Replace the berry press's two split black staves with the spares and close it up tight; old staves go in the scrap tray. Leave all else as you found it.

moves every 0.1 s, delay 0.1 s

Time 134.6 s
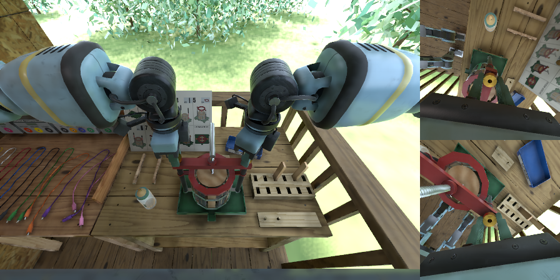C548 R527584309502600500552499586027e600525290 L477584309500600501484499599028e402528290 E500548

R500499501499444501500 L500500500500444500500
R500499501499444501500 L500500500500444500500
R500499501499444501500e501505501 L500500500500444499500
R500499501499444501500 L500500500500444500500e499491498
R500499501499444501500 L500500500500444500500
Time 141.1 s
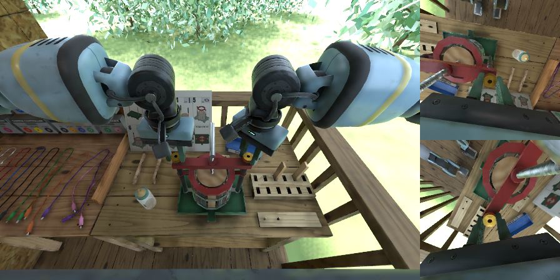C548 R527583310500600499422501563026e601529290 L477583308501600500400501496027e402523289 E500548

R499499501501444500500 L500499500500445500500
R499500500500444500500e499503501 L500500500500445500500
R499499500500444500500 L500500500500444500500
R499499500500445501500 L500499500500445500500e502490498
R500500500500448501500 L500499501500448500500
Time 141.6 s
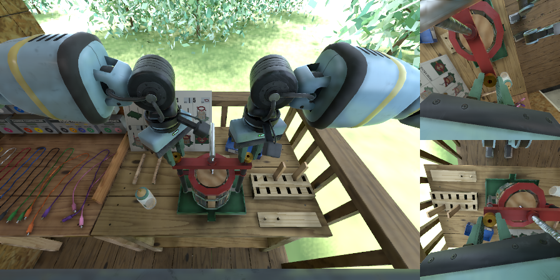C548 R526583310501600500406501465026e600531291 L477583309501600501452501412027e402520288 E500548

R500500500500467500500 L500499500499467500500
L500500500
hold
hold
R501491500500501500500 L500489501500501501500
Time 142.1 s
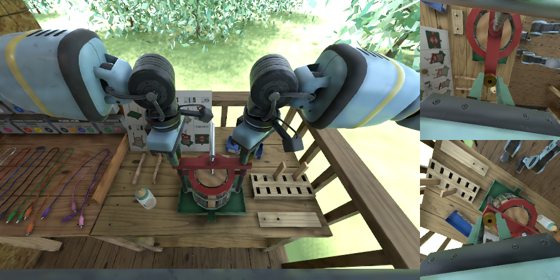C548 R526583310501600499427500432026e600533291 L477583309501600500489501401027e403518288 E500548

R505484499500504500500 L499480501500504501500
R515487494500514500500e515490491 L495478503501515500500
R527495490500524500500e525495485 L491485506500526500500
R535503488500531500500e534500479 L488497509500537500500
R539511487500535500500e536503475 L486509510500543500500
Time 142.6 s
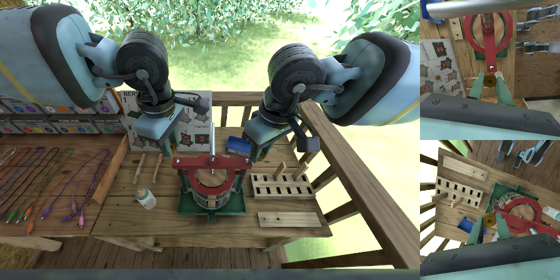C548 R534579307501600500412500452026e606530288 L475575311500600501462501407027e402516286 E500548

R540515486500536500500 L485517511500545500500
R540516485500536500500 L485521511500545500500e491514499
R540519485499536500500 L485524510501545501500
R540520486499536500500 L485525510501544501500
R539521486500535499500 L486527510500543500500
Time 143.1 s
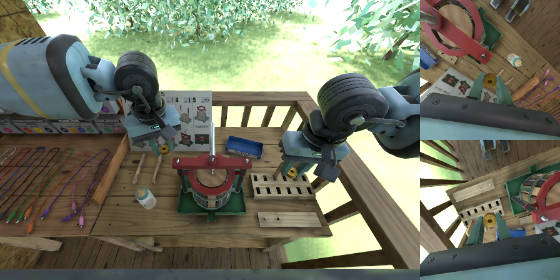C548 R556588300500600500401500517026e625534272 L466585316500600501406500465027e396523286 E500548

R539523486500535499500 L486530511500542500500
R537526487500534500500 L486533510500540500500
R536530487500533500500 L487537509500539501500e495518499
R535535487500531500500 L488542508500537501500e498518500
R533539488500529500500 L489545507500533500500e500520501
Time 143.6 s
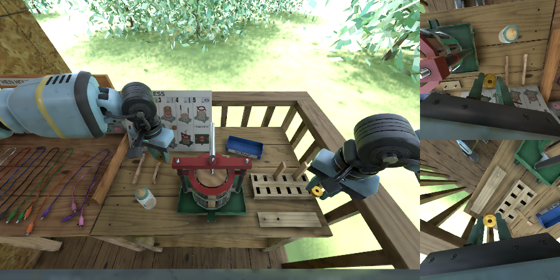C548 R576602293500600500431500572026e639540252 L459603322499600501408499539027e392534285 E500548

R529545489500526500500 L490549507500528500500
R524550491500522500500 L492553506500524500500
R517553493500516500500e501508494 L495554504501517500500
R511552495500510500500 L496552502501511500500
R505540498500505500500 L498539501
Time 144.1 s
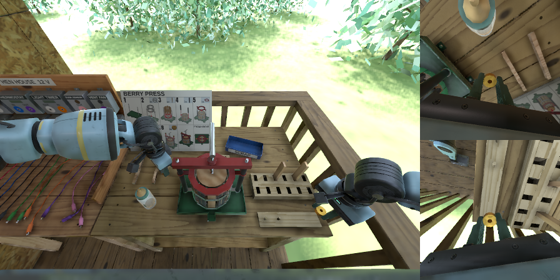C548 R589628288500600500465500594026e643546240 L455631325499600501432499574027e394547286 E500548

R502527499 L499526500500502500500
R500517500 L500516500
R500512499 L500512499
R500506500 L500506500
hold
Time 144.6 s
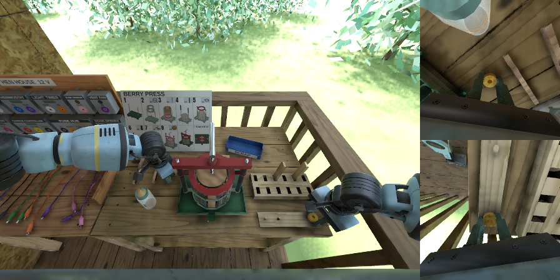C548 R590641287500600500468500595026e642550243 L455643325499600501435498576027e396555286 E500548

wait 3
R500501500
R500502500
L500501500
hold
hold
R500500500500500500516 L499500501500500500516
R500499501 L499496501
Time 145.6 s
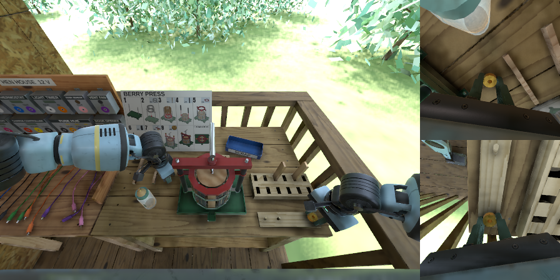C548 R590641288500600500467500595028e642551244 L455643325499600501435498576027e396555286 E500548

R501495501 L499487501
R501492501 L500474501
R500487500 L501458500501501501500e494475500
R500483500 L503445500500503501500e494468500
R500480500 L506440501500507500500e496468500
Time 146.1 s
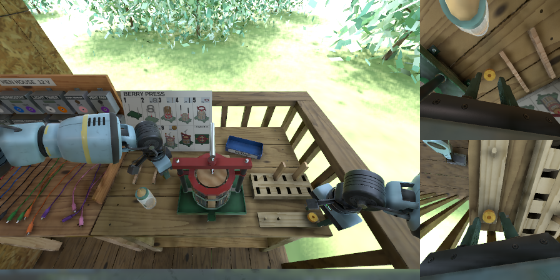C548 R590637288500600500467500595042e642550242 L455629325498600502436497577042e394549286 E500548

R500478500 L509438501499510500500e497469499
R500479499 L512439500499514500500e501471500
R500484500 L515443500499518500500e506474502
R500489500 L519447500499523500500e511474504
R500493501 L521451501500526501500
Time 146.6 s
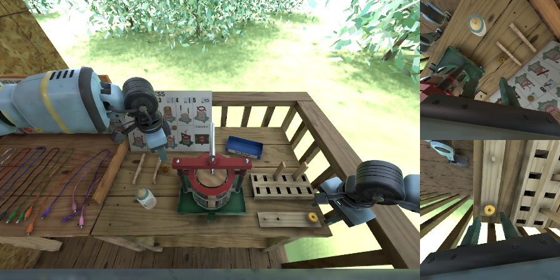C548 R590627288500600500467500595042e644546239 L461597325499600502458498591043e394533286 E500548

R500498500 L524456502500530501500
R500502500 L527461501499533500500
L529466500499535500500
R500501500 L530468500499537500500
L530470499500538500500
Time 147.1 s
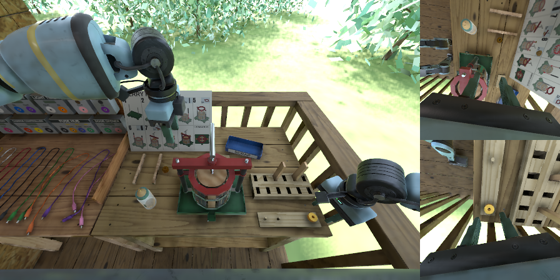C548 R590626288500600500467500595042e644546239 L474576325499600502516499599043e404523290 E500548

L530470498500538500500
L529471495500538500500e526486504
L528471492500538500500
L527470488500539500500
L525470484500539500500
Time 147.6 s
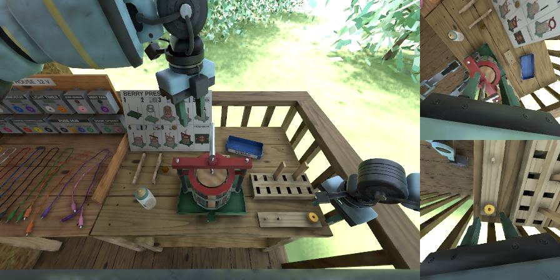C548 R590626288500600500467500595042e644546239 L490559323500600502576499565043e418516293 E500548

L522475478499537500500
L519481474499535500500
L514498477500529500500
L510514482500521500500
L506523490500512500500e501508503
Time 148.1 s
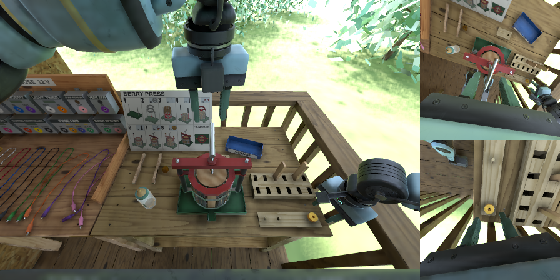C548 R590626288500600500467500595042e644546239 L500551311500600501600500508043e426513293 E500548

L502522496
L500514499500501500500
hold
hold
L500500500
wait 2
L500508499
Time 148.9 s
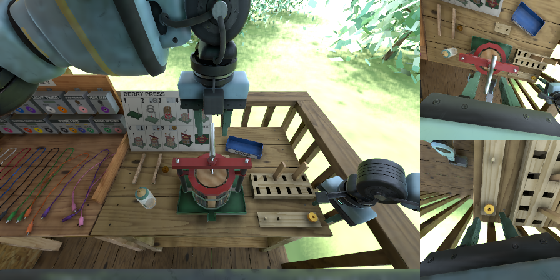C548 R590626288500600500467500595042e644546239 L501559309500600502600500501043e426517294 E500548

L500516498499500500500
L500522499
L500523500
L500520500
L500514500
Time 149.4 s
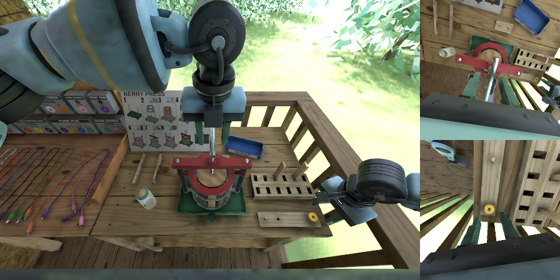C548 R590626288500600500467500595042e644546239 L501567309500600501600500501043e426521295 E500548

hold
L500502500
hold
L500500500500500500460
L500500500500500500460
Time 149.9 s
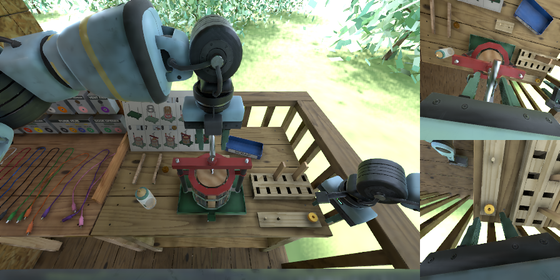C548 R590626288500600500467500595042e644546239 L501571309500600501600500501043e425523296 E500548

L500500500500500500460
hold
hold
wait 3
L500489500
L500477500
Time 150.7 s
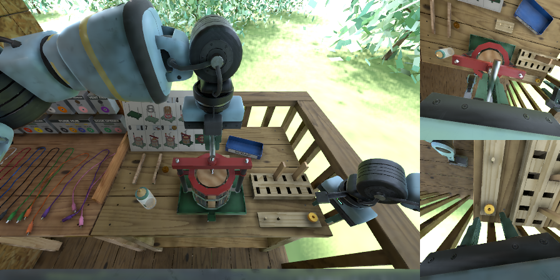C548 R590626288500600500467500595042e644546239 L501571309500600501600500501012e425523296 E500548

L500463501
L497456503
L491459511
L484470520
L473489532e483497496
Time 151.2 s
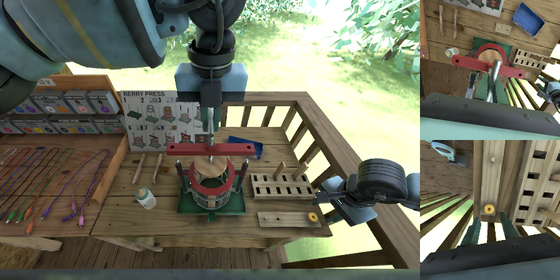C548 R590626288500600500467500595042e644546239 L500554311500600500600500501012e426516294 E500548

L464506539e476506497
L454519536
L450522529
L445523522
L444522517
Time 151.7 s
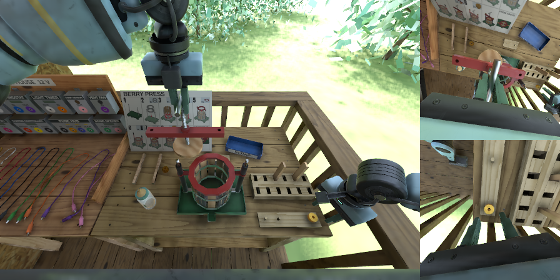C548 R590626288500600500467500595042e644546239 L479559328500600501600500501012e412520292 E500548

L443522513
L443523512e462514483
L446527510e467514483
L448532508e469516482
L454540507e474521484
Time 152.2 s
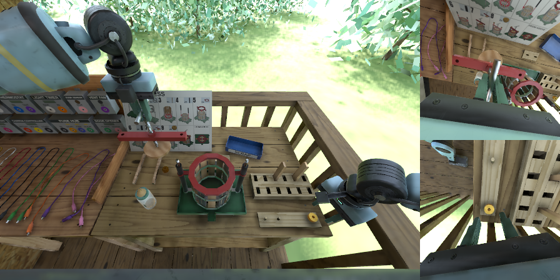C548 R590626288500600500467500595042e644546239 L449573336500600501600500501012e392530284 E500548

L462545506e481521487
L474550504e487522490
L483548503e493520494
L493538500e498516498
L498522500e501509501
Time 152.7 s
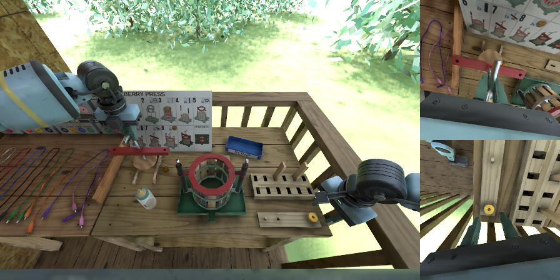C548 R590626288500600500467500595042e644546239 L431599339500600501600500501012e383542278 E500548

L501513499e502506502
L501509499e500505499
L501503500e501501501
hold
hold
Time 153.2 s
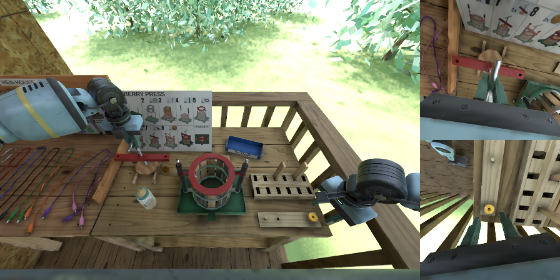C548 R590626288500600500467500595042e644546239 L430607339500600501600500501012e383545278 E500548

hold
L500502499
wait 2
L500502499500500500514
R500498500500500500497 L500499499
R500489500 L500492499
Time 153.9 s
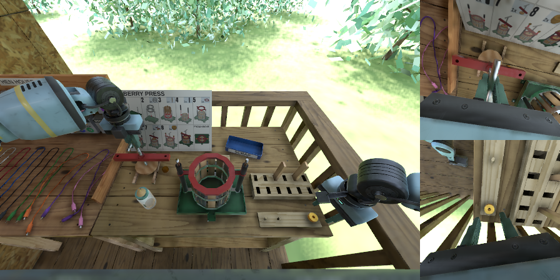C548 R590625288500600500467500595042e644546239 L430606339500600501600500501013e383544278 E500548

R498478501501499500500 L500483500500500500514
R491464503501495500500 L500476500
R483455507500490500500 L501471499
R471458511499484500500e492490528 L504465497
R462466514499479500500e485489542 L510461493
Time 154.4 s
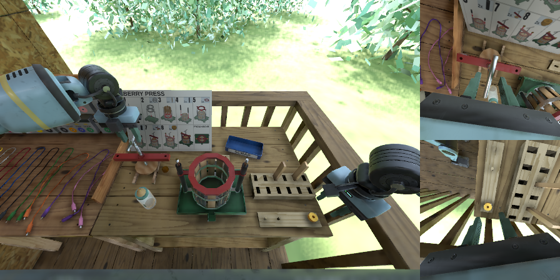C548 R586611289500600501461499592039e644543239 L430597339500600501600500501040e382541278 E500548

R457472515500476500500e480490547 L520461487
R456475515500475500500e477491547 L529466481
R456475516500475500500e474489546 L536470477
R456475516500475500500e469488545 L540477475
R455474516500475500500e468485541 L541482474
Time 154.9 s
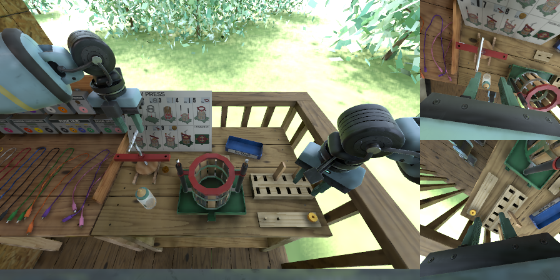C548 R564596297500600500426500567039e633538263 L442578331500600501600500501040e385532279 E500548

R455474516500475500500 L542486473500500499500
R456474516500475500500 L543492472
R456476515500475500500 L543500472
R458479515500477501500 L540509474e522498513
R463487513500480501500 L534519478
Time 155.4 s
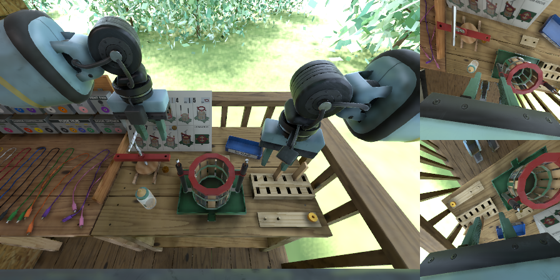C548 R540582305501600500403501526039e613531283 L465572317500600501600500501040e395529286 E500548

R472504510501484500500 L524529484
R481520507501489500500 L515534490
R490527504500494500500 L508530495
R497523501e498509502 L503520498
R499513500 L501509499
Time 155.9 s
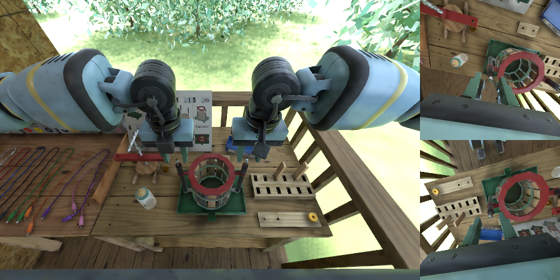C548 R527585310501600500400501500039e601533291 L477586309500600501600500501040e402534290 E500548

R500504500
hold
L499500501
hold
hold
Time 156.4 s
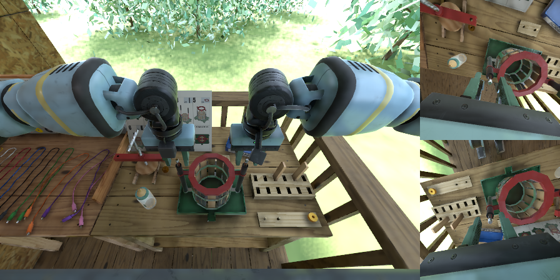C548 R526589310501600500400501500039e601534291 L477589309501600501600499501040e401535290 E500548

hold
R500512499 L500511500
R500522499 L500521501
R500524499 L500523501
R499517500 L500517501501500500500
R499510500 L500510500
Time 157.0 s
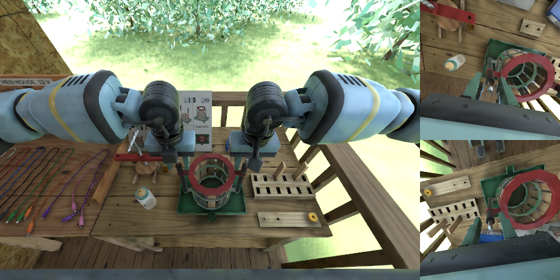C548 R526596310501600500400501500039e601538291 L477595309501600501600499501040e401539290 E500548

hold
hold
R501500500500500500461 L500500500500500500460
hold
hold
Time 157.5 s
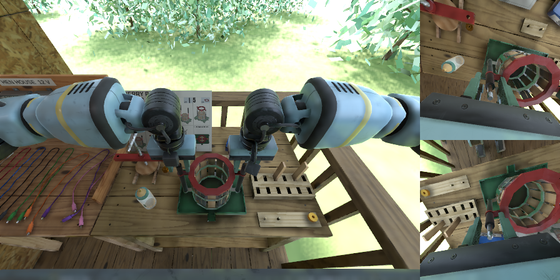C548 R526598310501600500400501500032e600539291 L477598309500600501600500501033e401540290 E500548

hold
hold
hold
R500491500 L500489500
R500481500 L500478500e501485500
R500473500 L500470500
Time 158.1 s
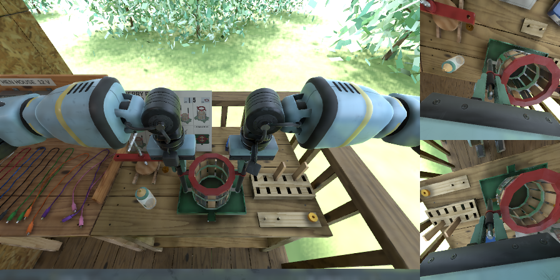C548 R526597310501600500400501500017e601539291 L477597309500600501600500501017e401540290 E500548

R500469501 L500467500
R500468501e501480498 L500466500
R501469500 L498468499
R505474498 L488477496
R512483495 L475490492
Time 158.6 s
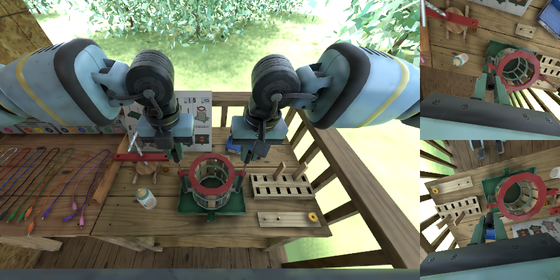C548 R526582310500600500400500500017e601530291 L477580309501600502600499501017e401530290 E500548

R523496488 L460503488
R534509482 L450514484
R541520479 L446522483
R543527478 L446525483e454514460
R542531478e538515467 L448528483e458511456
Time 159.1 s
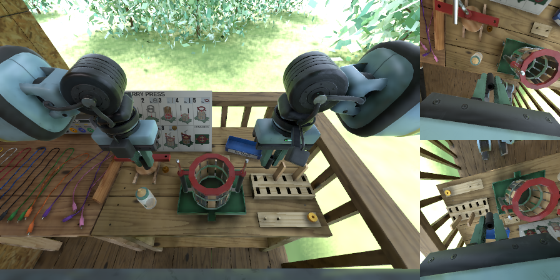C548 R541582303500600501400500500017e614532282 L455583302501600502600499501017e382534277 E500548

R540533479e535516465 L449530483
R537536481e530516465 L450533484
R534542482e526517466 L453538485
R529545485 L458542487
R524550487 L462548488
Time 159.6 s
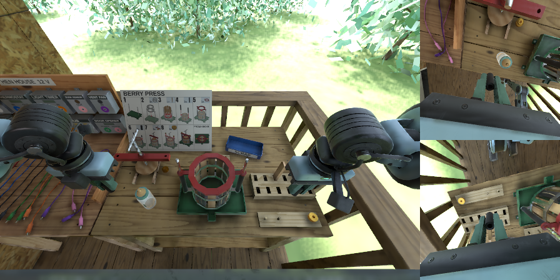C548 R561600292500600500400500500017e632540264 L428599294501600502600499501017e363541252 E500548

R518552490 L469552490
R514553493 L476555492
R509549495 L484554495
R505541497 L490549497
R501530499e497508503 L495538498e503508507
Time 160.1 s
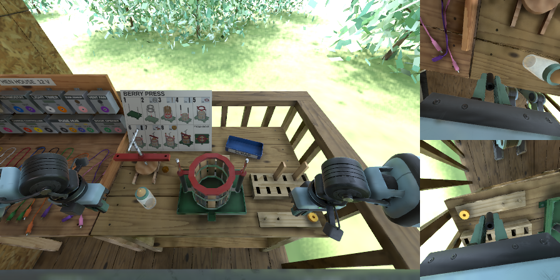C548 R570627287501600500400501500017e637551255 L413627289500600501600500501017e358548239 E500548

R500518500 L498525499500500500500
R500512500 L500515501
R500510499 L501511499
R500505500 L500506500
R500502500 L500502500
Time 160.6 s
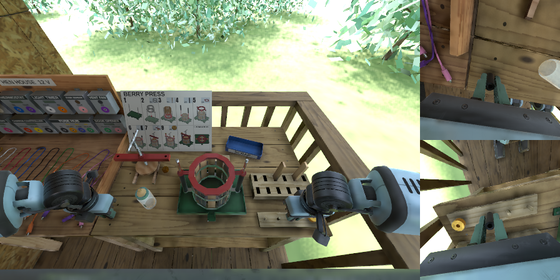C548 R571638287501600500400501500017e635555257 L412641288500600501600500501017e359552242 E500548

hold
hold
hold
R499500500500500501514 L500500500500500500515
R499499499 L501497500
R500496499 L501488500
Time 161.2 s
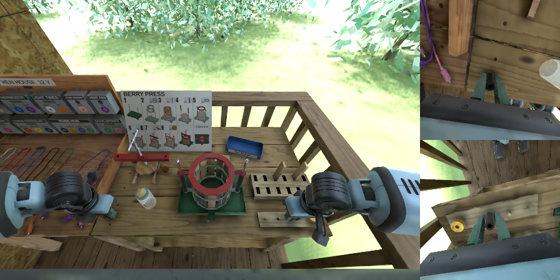C548 R571639287500600500400500500030e635555257 L412641288500600501600500501025e359552242 E500548

R500494500 L500478500500500500508
R500490500 L500467500500499500500
R500487500 L503458500
R500485501 L509450501500496500500
R500484501 L515445501500492500500
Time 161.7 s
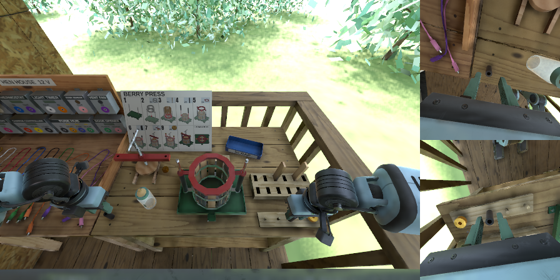C548 R571634287500600500400500500031e636553256 L413625288500600501600499502040e358548238 E500548

R501483500 L524448502499488500500
R500481500 L532453502499484500500e508488526
R500481501 L539461503500481500500e515488537
R500481501 L544468503500478500500e518490542
R501485500 L547477503499476500500e525493547
